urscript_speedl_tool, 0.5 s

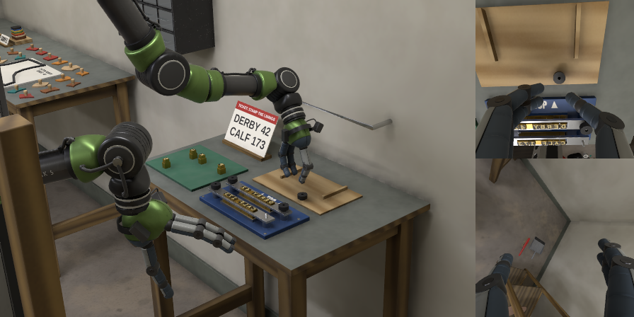R -99 658 1032, 67 74 -8, 74 -67 -9, 126, tips 0 -75 146, 12 74 147, -12 74 147. L 118 815 1705, -1 100 0, 50 1 -87, 33, tips 0 26 145, 12 -24 146, -12 -25 147. Base. Camera 888, -2 41 91, 100 4 0

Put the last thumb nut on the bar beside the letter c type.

speedl(in_tool([0.000, 0.000, 0.001, 0.00, 0.00, 0.00]), a=5) # right
rq_move(0) # right
set_thumb([0.000, 0.000, 0.000]) # right
set_index([0.000, 0.000, 0.000]) # right
set_middle([0.000, 0.000, 0.000]) # right
speedl(in_tool([0.008, 0.008, 0.053, 0.00, 0.01, -0.66]), a=5) # left
rq_move(188) # left
set_thumb([0.000, 0.000, 0.000]) # left
set_index([0.000, 0.000, 0.000]) # left
set_middle([0.000, 0.000, 0.000]) # left
set_base([0.000, 0.000, 0.000])
